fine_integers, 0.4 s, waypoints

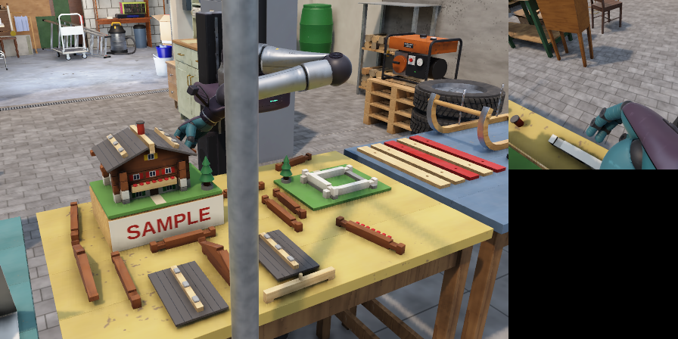R 227 -295 121, 26 -58 -77, -97 -17 -19, 44, tips 15 17 124, 24 76 125, 6 76 125, -10 40 66, -22 40 59. Base. Camera 1503 -728 616, -81 44 -38, 48 88 0
22702,-29541,12075,20304,-18166,8855,4407,1489,1695,12420,2355,7598,12540,592,7607,12490,-993,3993,6600,-2174,3958,5930,0,0,0

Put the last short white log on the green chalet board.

22111,-30523,11681,19720,-18453,8973,4366,1495,1697,12421,2351,7604,12538,589,7614,12487,-998,4003,6559,-2158,3958,5933,-16,-11,1
